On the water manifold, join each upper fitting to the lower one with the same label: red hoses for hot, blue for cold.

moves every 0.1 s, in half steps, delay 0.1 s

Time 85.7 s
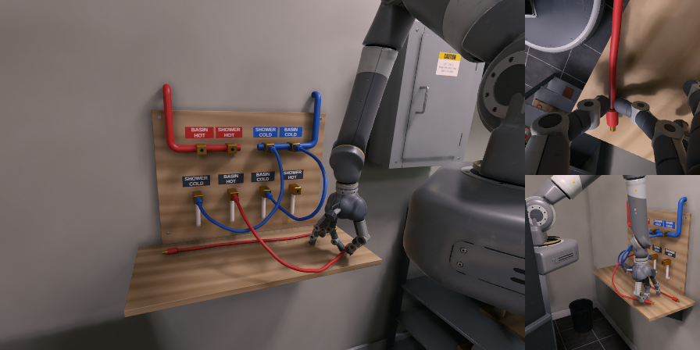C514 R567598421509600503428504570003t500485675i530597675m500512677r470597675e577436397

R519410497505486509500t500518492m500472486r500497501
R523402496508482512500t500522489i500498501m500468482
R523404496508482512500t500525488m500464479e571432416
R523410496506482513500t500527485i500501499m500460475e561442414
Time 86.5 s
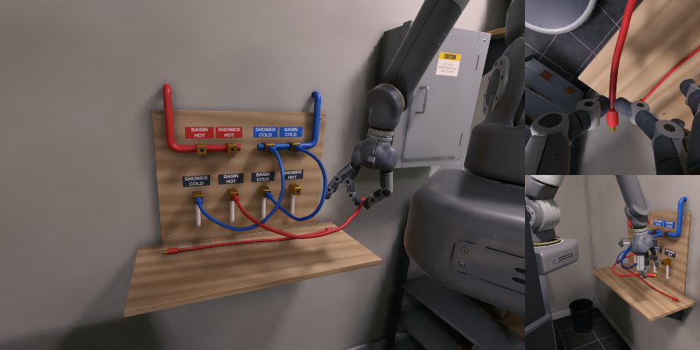C514 R575560420492599514415486550003t500485675i530594676m500512677r470594677e602409365

R517430499503486510500e523476425
R516430500505486512500e512476427
R510428497505484512500e493476427
R501422492505482512500e468474425
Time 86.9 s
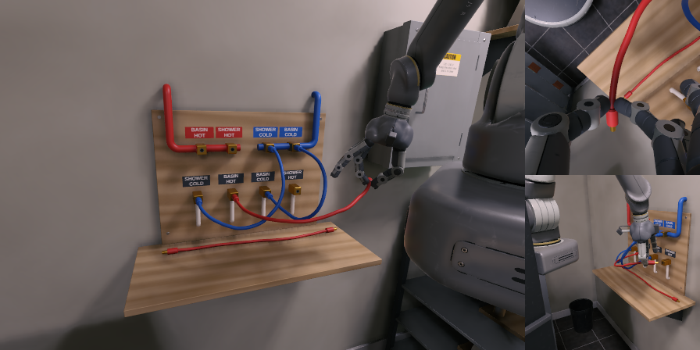C514 R579545419484597516411478539003t500485675i530594676m500512677r470595677e606403348

R477430485503480510500e440474436
R448446479504480507500e420480450
R423462474501480504500e415486459
R409472467500482503500
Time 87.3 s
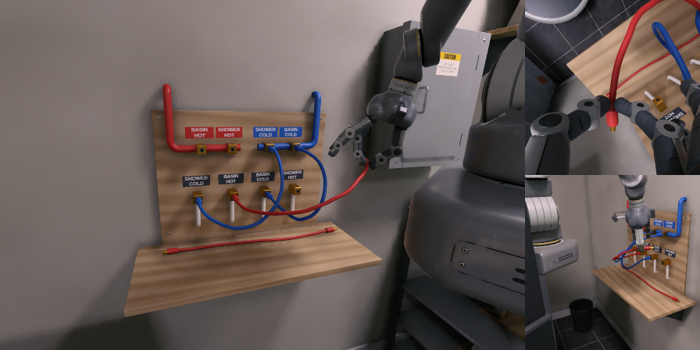C514 R572531415476596516407472525003t500485675i530594676m500512677r470595677e593397334

R401478464498482501500
R399480465498482501500
R399480465498482501500e462500467
R401478464498482501500e471502469
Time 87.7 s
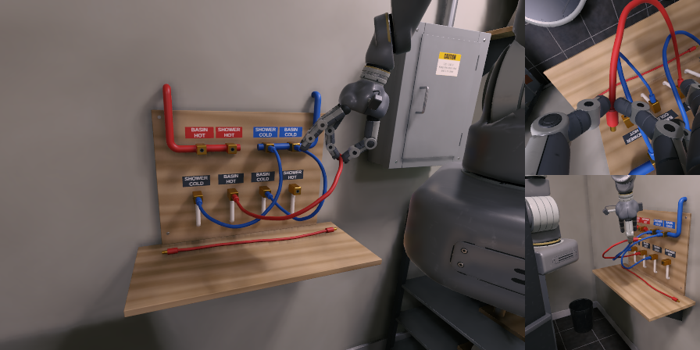C514 R550526407474596512405473513003t500485675i530594676m500512677r470595677e577396325

R400478462498482501500e479502476
R399480465498482501500t500527486m500460476r500499500e493502485
R399480465497482503500t500530484m500456472
R401480464497482503500
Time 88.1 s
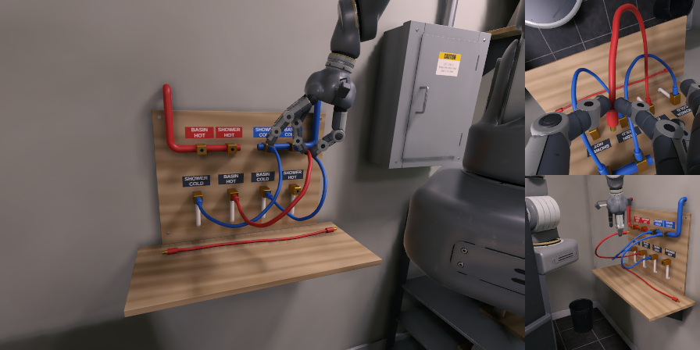C514 R528522399473596508404473500003t500485675i530594676m500512677r470594677e572396319

R401482466498484501500t500527485m500460475
R400484469498484501500t500526487i500499501m500462477
R418488481498486501500t500521490i500496502m500469483r500497501
R439494496500490503500t500516493m500476488r500496501
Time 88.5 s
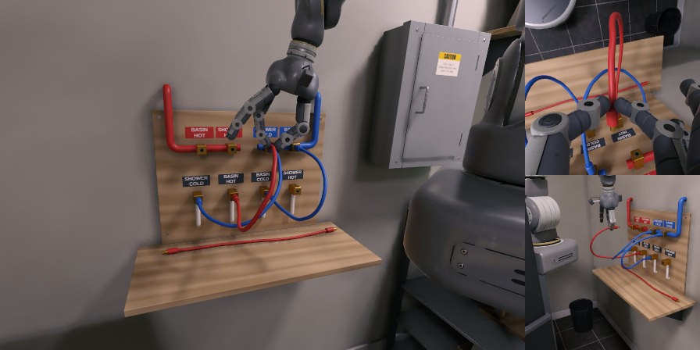C514 R506518391473596503404473488003t500485675i530594676m500512677r470593677e575396323

R449500504498494504500t500514494i500498501m500479490r500499500e549514598
R450502506498494504500i500501500r500502499e532518593
R445508518500494503500i500502499e517528601
R436516533500496506500i500502499e504538612
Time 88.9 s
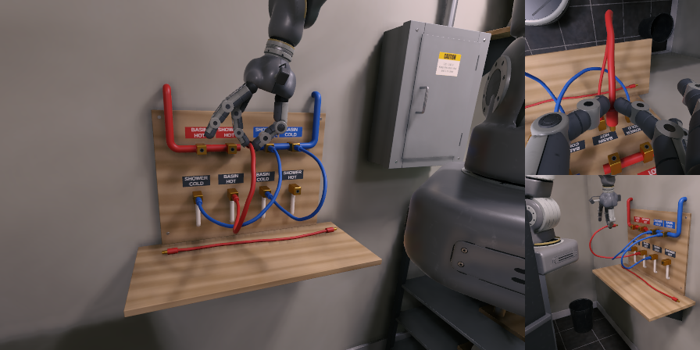C514 R494518392471596501406472483004t500485676i530592678m500512677r470592677e585399344

R430524547500496506500t500516493i500502499m500476489r500502500e484544605
R426526552500498506500t500519491m500472485e466546592
R425526553500498506500t500522489m500468482r500501500e453544574
R429524555500496506500t500525488m500464479
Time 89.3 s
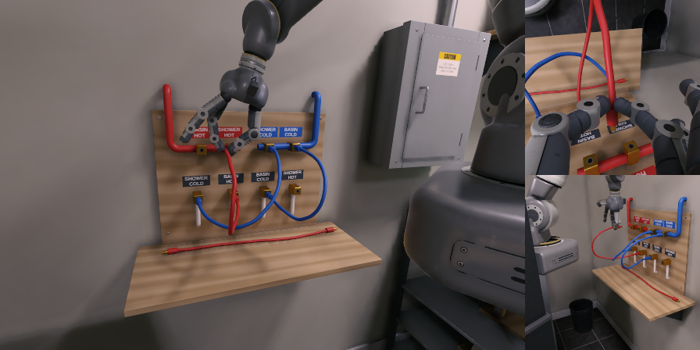C514 R479523402468595499407469481003t500485676i530594677m500512677r470595677e582408367

R439520552t500527485m500460475
R454514544t500530483m500456471
R470506533501500504500
R485500523
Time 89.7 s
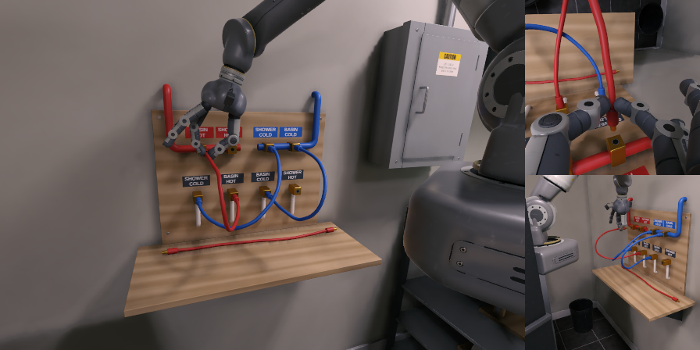C514 R466528413467594498408467480003t500485675i530594677m500512677r470594677e572418380

R496498514501500502500t500528485m500459474r500499500
Rt500523489i500497501m500466481r500497501
Rt500518492i500494502m500473486r500495502
Rt500514494i500496501m500479490r500497501
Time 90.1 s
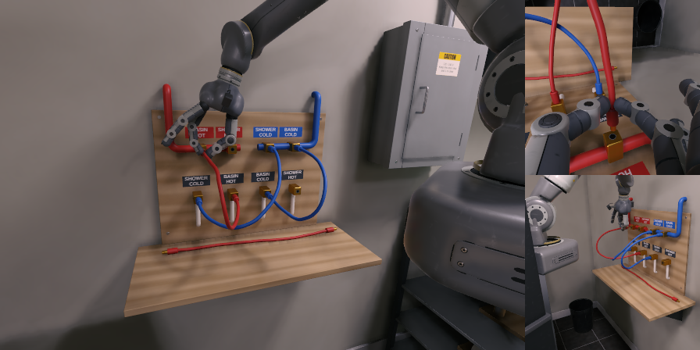C514 R465527415466594498408466480003t500485676i530592677m500512677r470593677e571420382

Ri500501500r500499500
Rr500502499
R500500500i500504499r500503499
Rt500514494r500503499
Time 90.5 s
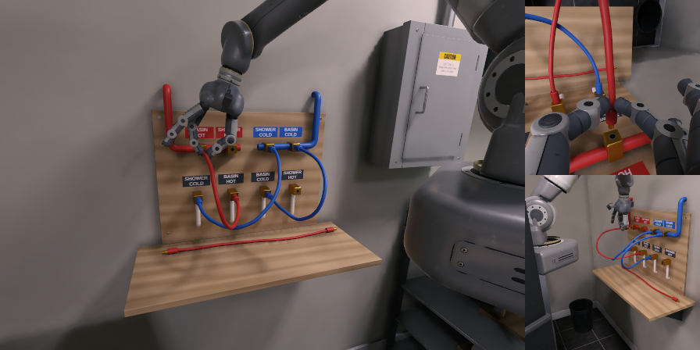C514 R465527415466594498408466480004t500485676i530592677m500512677r470591678e571419382

Ri500502499r500503499
hold
R500500503504500502500
R500500506511498504500
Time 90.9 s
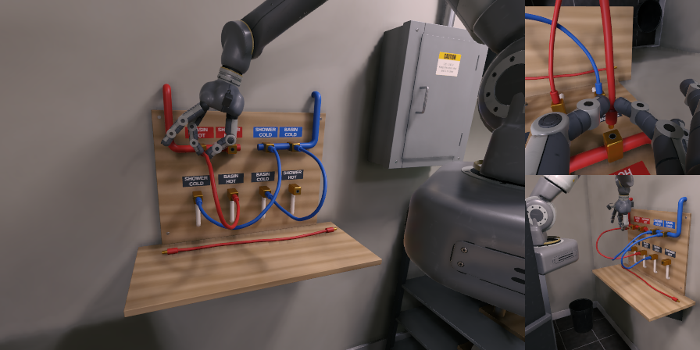C514 R465527415466594498408466479004t500485676i530594676m500512677r470594677e571419382

R499500508514496504500
R499500511517494504500
R498502510514496504500
R496502508
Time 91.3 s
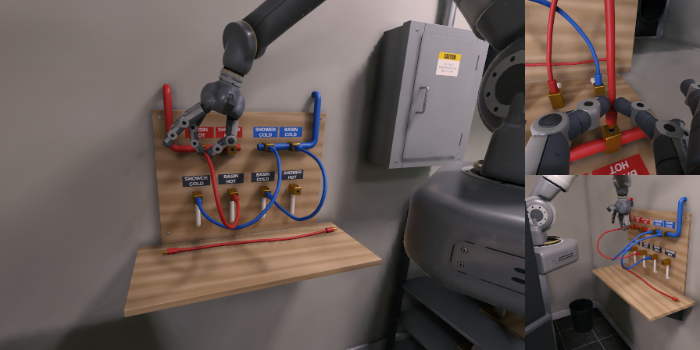C514 R465528418463593507410466473004t500485676i530595676m500512677r470594677e571417379

R496504508
R496504511
R496502508
R496498508
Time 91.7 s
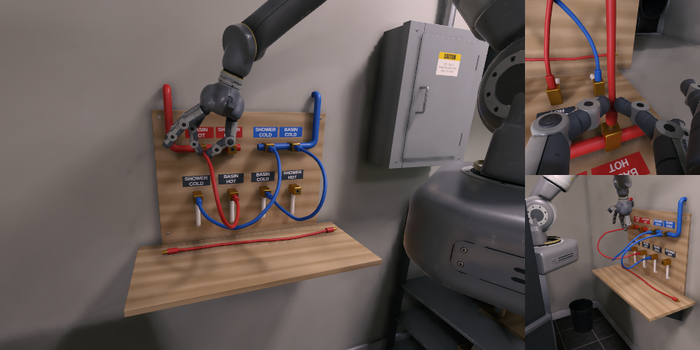C514 R464528420462592508410466472004t500485676i530595676m500512677r470594677e570418379

R498498510
Rt500516493m500476489
Rt500519491m500472485
Rt500522489m500468482
Rt500525487m500464478
R499498508t500526486i500501500m500462477r500501499
R497498515t500527486i500502499m500461476r500502499
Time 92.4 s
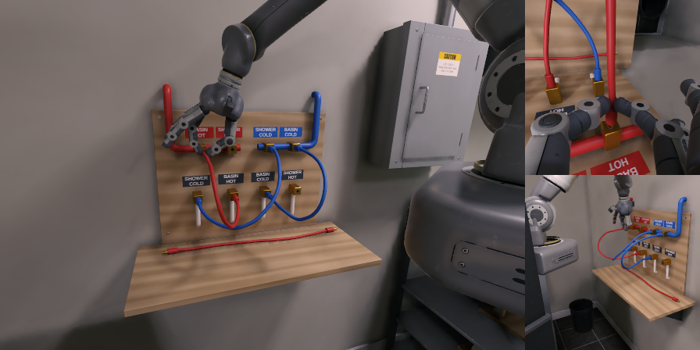C514 R464528420462592508410466472003t500485676i530595676m500512677r470594677e570418380

R495498522t500527485m500460475
R494500526t500528485m500459474
R495498528m500458473
R496498535t500529484
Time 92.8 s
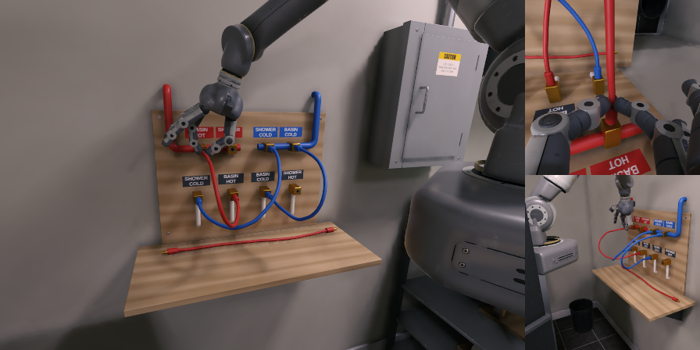C514 R463528422463592507410466472003t500485675i530596675m500512677r470596676e569419381

R496500538i500499500m500457472r500499500
Rt500530483m500456471
Ri500499501
hold
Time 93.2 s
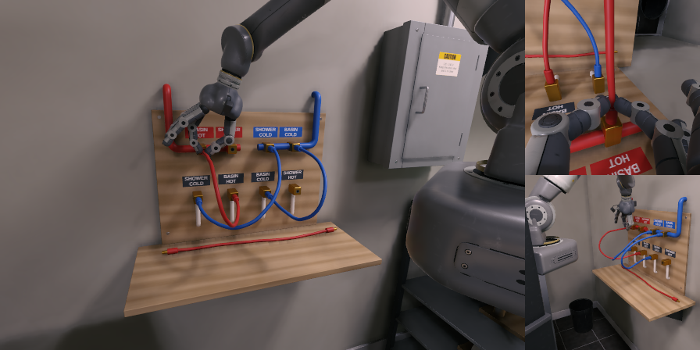C514 R463528423463593507410466472003t500485675i530595676m500512677r470595676e569421383

Rr500499501
R497498524i500499500
R499498517
R499500508
R500500500
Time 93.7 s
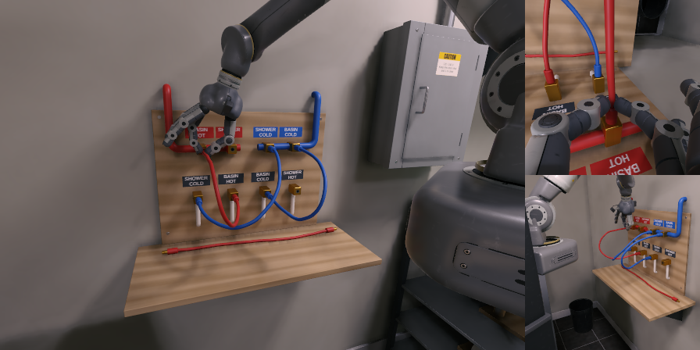C514 R463528423463592507410466472003t500485675i530594676m500512677r470595676e569420382

R502498496
R502498493
R502500493
hold
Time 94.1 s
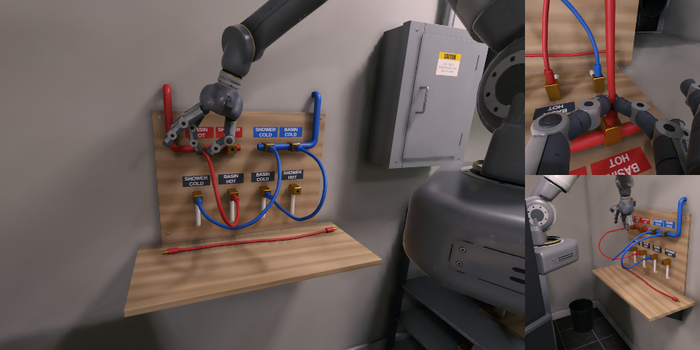C514 R463528422462592509410466473003t500485675i530594676m500512677r470594677e569419381

R500498494
hold
hold
Rt500527485i500503499m500460475r500503498
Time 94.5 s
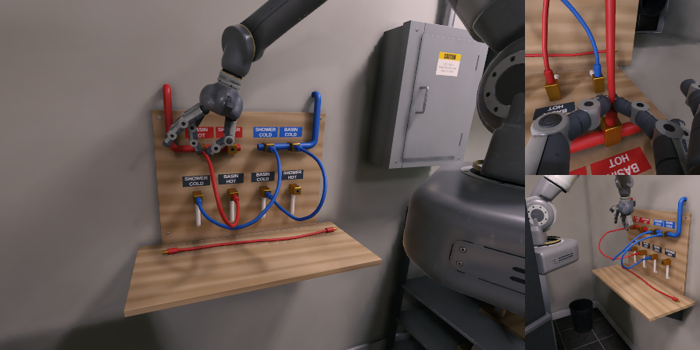C514 R463528422462592509410466473003t500485675i530594676m500512677r470594677e569419380

R502498496t500515493i500513493m500477488r500515492
Rt500500499i500521488m500498498r500522487
Rt500495501i500525483m500506501r500525483
R500500497t500495501i500518487m500507501
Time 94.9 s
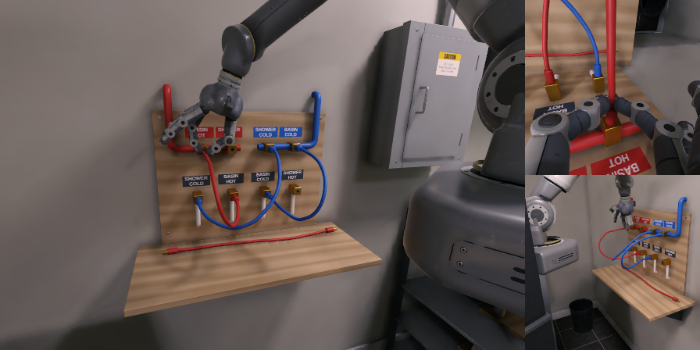C514 R463528422462592509410466472004t500484676i530606670m500512677r470608670e569419380

Rt500495500m500507501r500509492
R503496500t500498500m500503500r500504497
R506490498m500501500
R516484494m500499500
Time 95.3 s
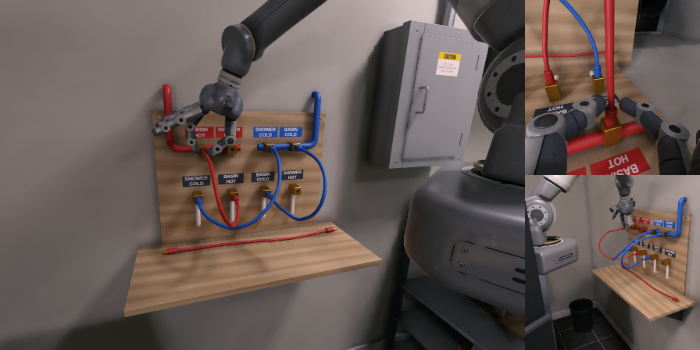C514 R463528422462592509410466472016t500479676i530624657m500519678r470624657e570418380

R526480494500502497500
R542478493499506496500
R556476495499510496500
R573474493499512493500
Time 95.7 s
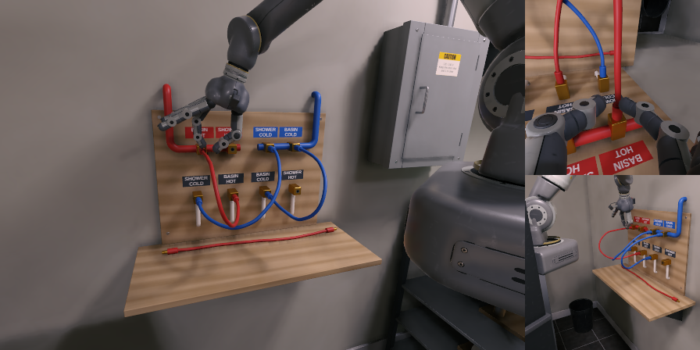C514 R469524421464593509409467474015t500479676i530624657m500518678r470625657e573415376

R586476493499514490500
R595480495499518490500
R602484497498520491500e536468438
R606490502497522490500
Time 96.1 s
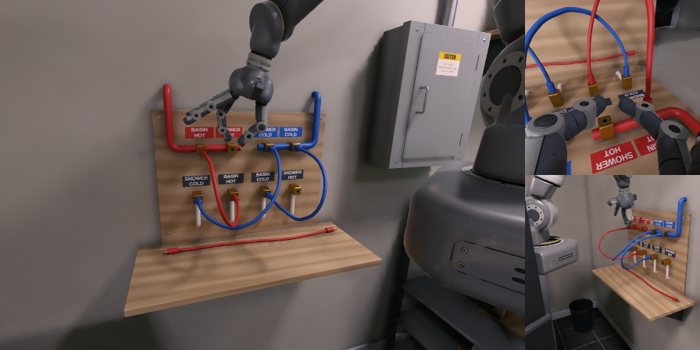C514 R487519419470595513405472485015t500479676i530624657m500518678r470625657e581406363

R606496504494522490500
R605500506492526491500
R606506510494528492500
R607510514492530494500
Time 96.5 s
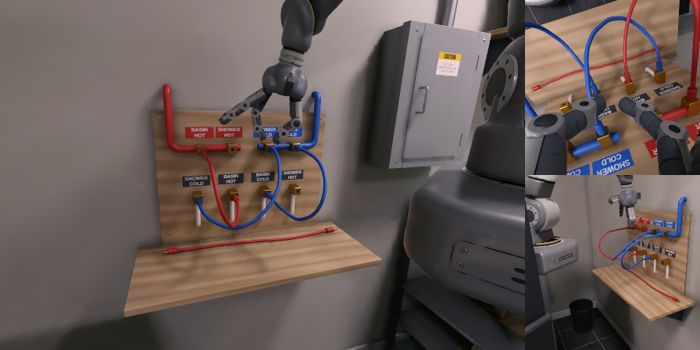C514 R511517420478597514403478503015t500479676i530624657m500518678r470625657e586401350

R606514517490532495500
R605518518490534495500
R605518518490534495500
R604518517490534495500
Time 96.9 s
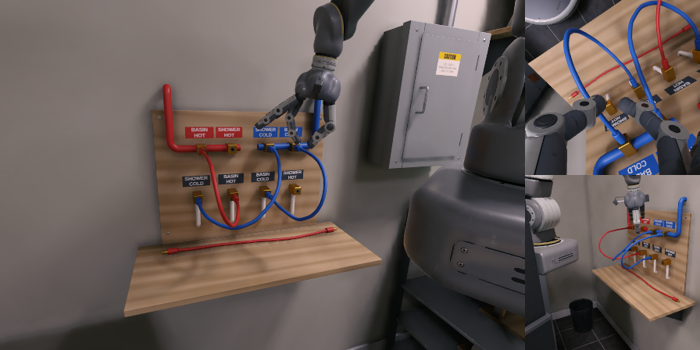C514 R534520423485598513406482528015t500479676i530624657m500518678r470625657e588399344

R602520518490534495500
R595530519490532495500
R586540521491528492500e534516540
R572552523491526492500
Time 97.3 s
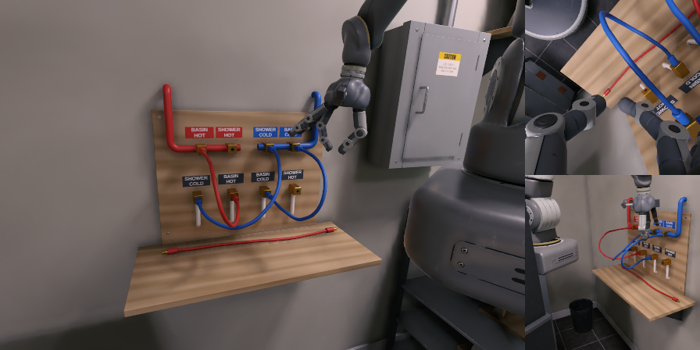C514 R557525427490599509415487552015t500479676i530624657m500518678r470625657e592400346

R560564525489524491500
R548578525488520489500
R539590527488518489500
R532596528490516488500
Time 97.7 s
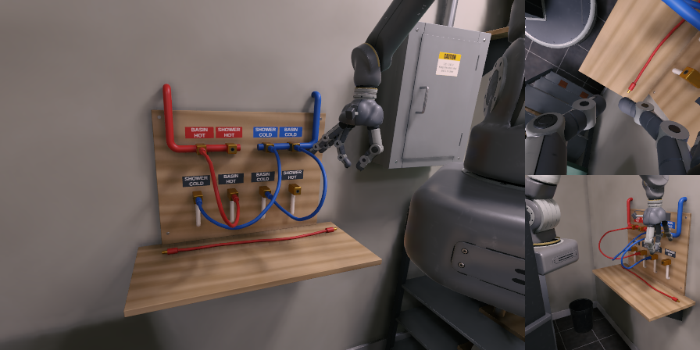C514 R571539432497600501426497567015t500479676i530624657m500518678r470625657e599407361

R529600528490514488500
R527600529490514488500
R527600529490514488500e496574588
R526594528490514488500e495576578
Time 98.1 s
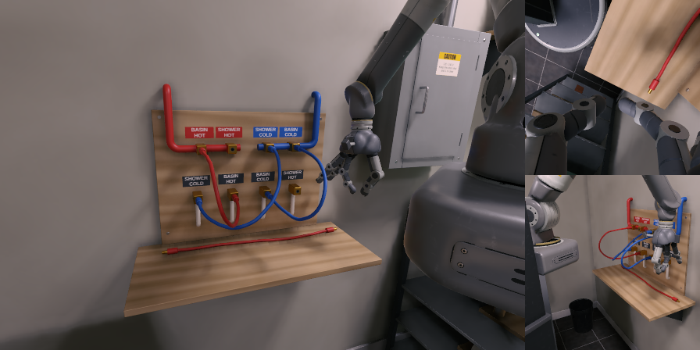C514 R579561438505599491435510575015t500479676i530624657m500518678r470625657e600420382

R522586523491512489500
R518570519494510492500
R514554514495506494500
R509536511498504494500
